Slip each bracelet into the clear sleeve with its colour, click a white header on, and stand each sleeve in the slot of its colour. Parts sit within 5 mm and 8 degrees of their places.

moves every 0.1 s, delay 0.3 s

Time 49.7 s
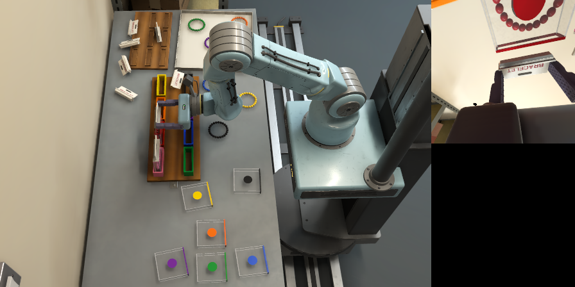C558 R458790463400500498502500400069e509710445

hold
R499502498500500499500
R498506496
R498509497500500499500
R499511499
R500513500
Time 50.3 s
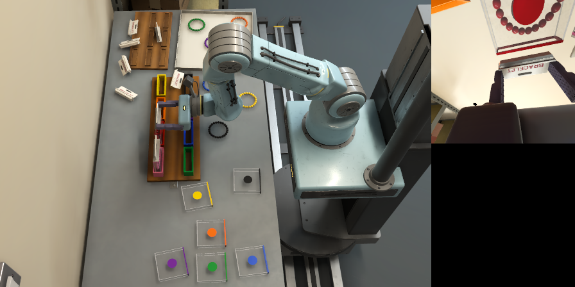C558 R457790463400501498502500400069e509710445

R500515500
R500515500
R500519500
R500518499
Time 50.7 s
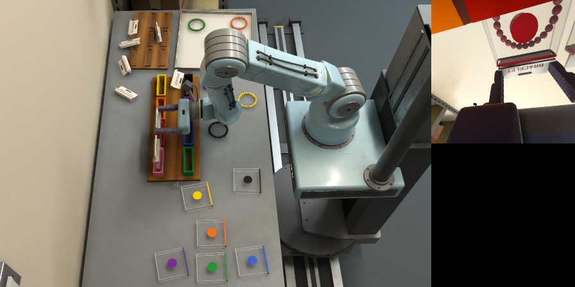C558 R457795462400501498502500400069e505715444

hold
hold
R500509499
R500503499
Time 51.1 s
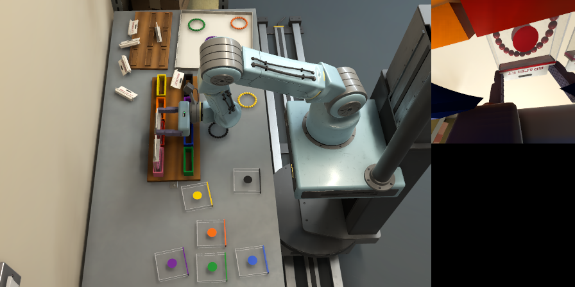C558 R457796462400497499501498400069e503719443

R501498499
R501494500
R501494500
hold
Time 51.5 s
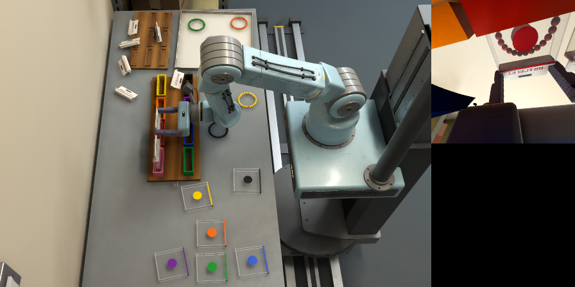C558 R457796462400500498502499400069e505716444

R501499500
hold
hold
R500502501
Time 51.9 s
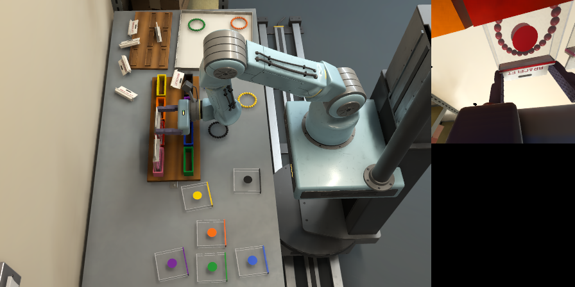C558 R457794462400501498502500400069e506714444

R500505502
R501506502
R501504501500500500510
R501502501
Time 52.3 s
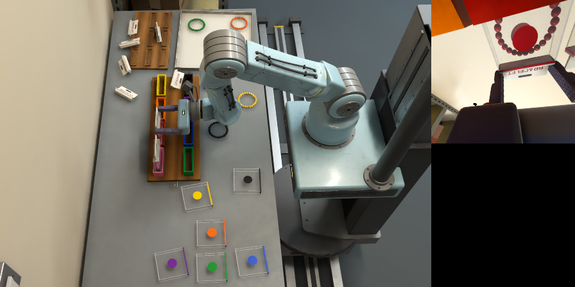C558 R457795462400501498502500400069e506715445

R500501500501500499500
hold
hold
R501502500
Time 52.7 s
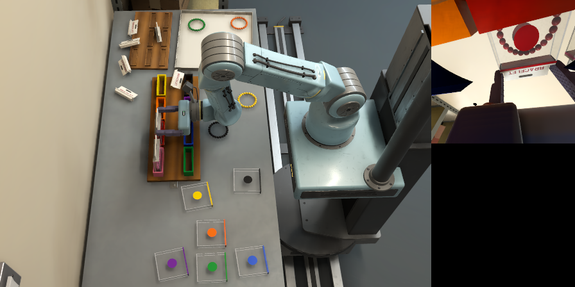C558 R457796463400501498502500400072e505716445

R504502500
R508502500501500500500e498505492
R509500500
R502492503
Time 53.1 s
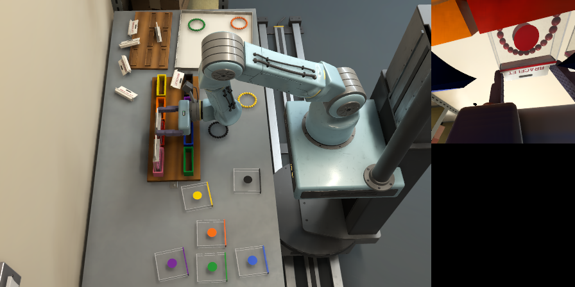C558 R458796463400501498502500400072e505716444

R493480509503498498500
R488468518507495496500
R490463528511492494460
R499469538515488492460
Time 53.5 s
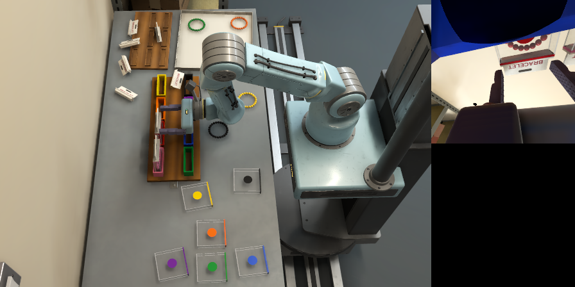C558 R458792464400502497503502400072e507712445

R508478544520484491460
R516488547522481491462
R521495546523479492500
R525501546525477495500
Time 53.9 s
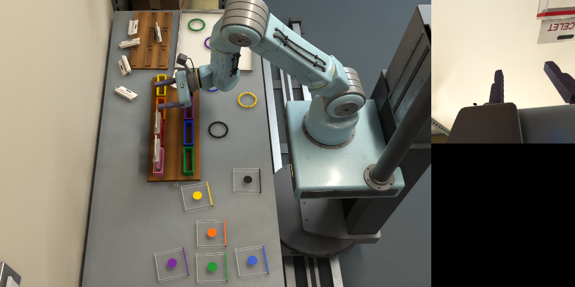C558 R458779480403516482522523405051e520696460

R527505544525476497500
R529508544526474499500
R530510543527472501500
R532513544528471502500
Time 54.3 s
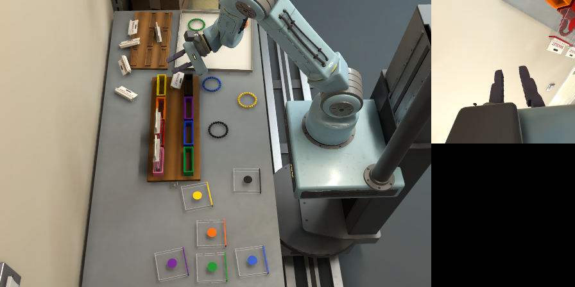C558 R468779500415535460552550431025e526692477

R532514543529470502500
R532515541529470502500
R532516540528470502500
R532518540527469501500
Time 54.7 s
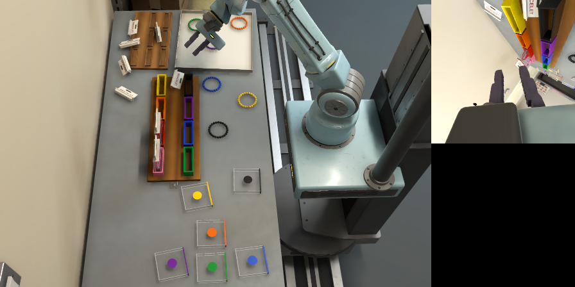C558 R483783519435553446570570485025e529695493

R531518539527469501500
R531518539527468501500
R532518539526468500500e500507511
R531520538525468499500
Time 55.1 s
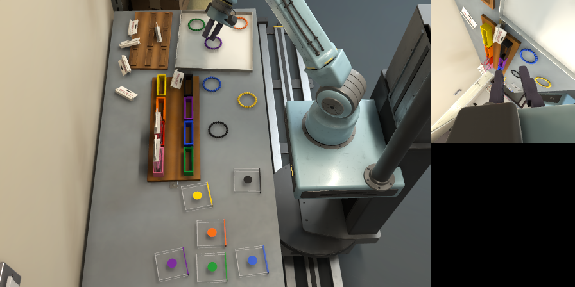C558 R497791536458575448560565546025e532698503

R531521537525468499500
R531521537524468498500
R531522537524467496500
R529523534522469495500
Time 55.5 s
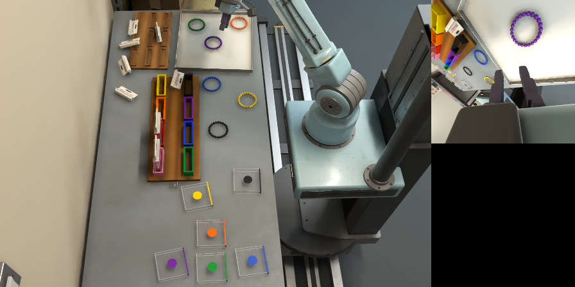C558 R511799553480592465527539588025e533701508

R528523531520472495500
R522521523515480496500
R513517512509488497500
R506510504505494498500e496505501
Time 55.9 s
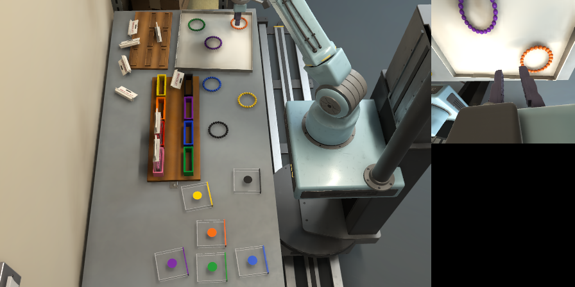C558 R525809569497600492483508598025e534703512

Re496502498
R500501499
hold
R500501500
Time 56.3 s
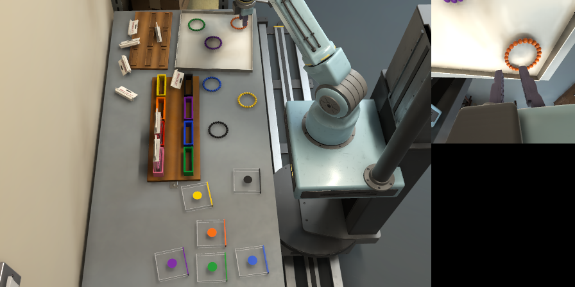C558 R528813572501600500471500596025e533705513

R499506501499498501500
R498514502499495501500
R498517502500495500500
R498515500500497500500
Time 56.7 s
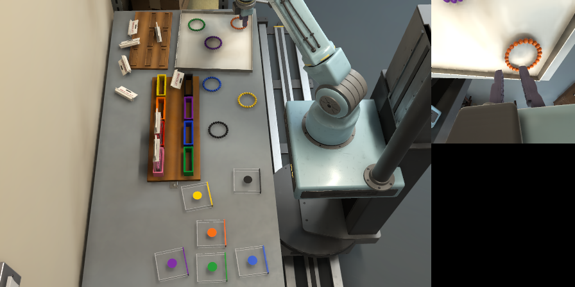C558 R528814572500600500470500595025e533705514

R499509500
R500504500
hold
R500500500500500500475
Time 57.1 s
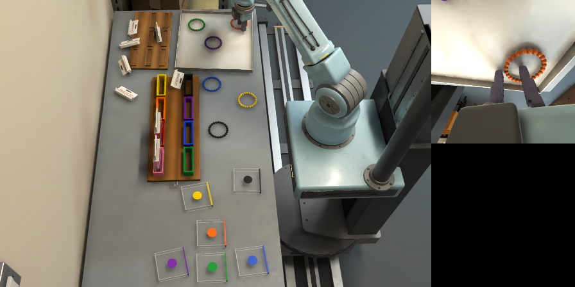C558 R528821572500600500466500594025e532709518

hold
R500500500
hold
hold
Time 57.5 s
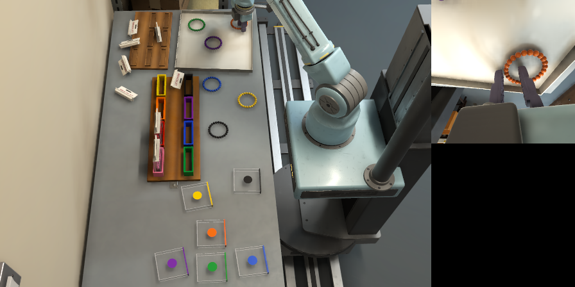C558 R527821572500600500466500594015e532709518

hold
hold
hold
R496491499
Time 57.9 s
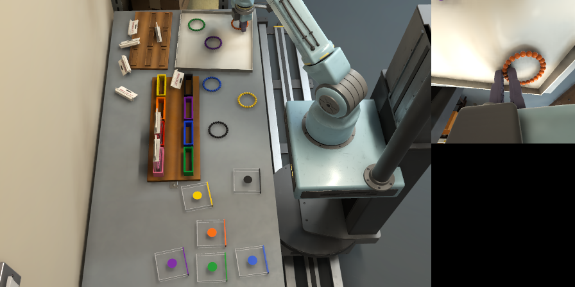C558 R528821572500600500466500594008e532709518

R490483495500499500500
R479481481500497500500
R471483467500494500500
R471486456500492500500e491483463
R478489450500491500500e494482463
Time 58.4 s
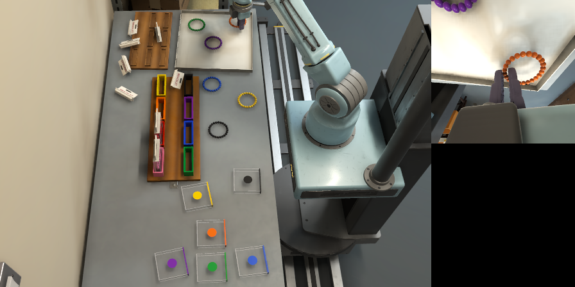C558 R523815569500600500464500593008e531705513

R483490446500490500500e499480463
R487491446500490500500e502481465
R489493446499490500500e504483466
R490494444499490500500
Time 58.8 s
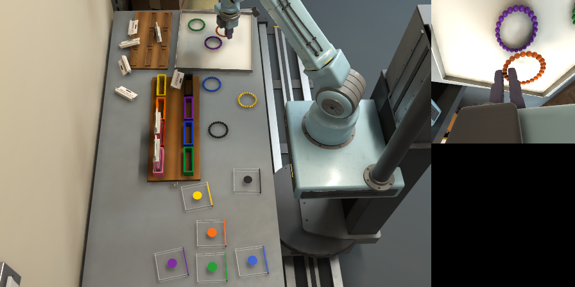C558 R512810548500600500451499587008e529697496

R491494443500490500500
R493494444500490500500
R494495444500490500500
R495496444500490500500
